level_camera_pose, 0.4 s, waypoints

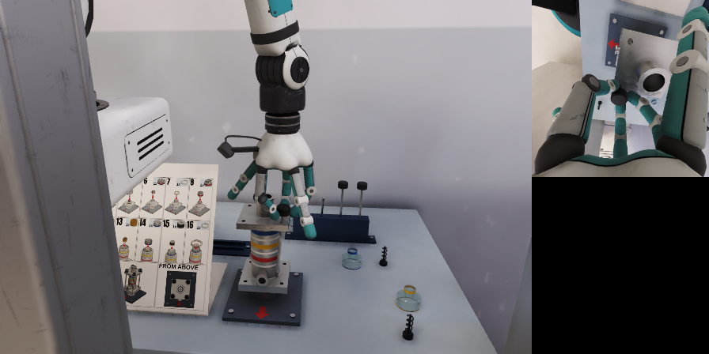R 27 304 670, 0 100 0, 76 0 65, 20, tips 0 -17 146, 106 -35 135, 10 14 145, -11 16 146, -104 -33 137. Base. Camera 520, 0 34 94, 100 1 0
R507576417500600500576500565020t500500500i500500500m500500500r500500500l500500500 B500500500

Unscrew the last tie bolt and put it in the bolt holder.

R507554417500600500576500565004t500517490i492503506m492489493r509486491l503501502
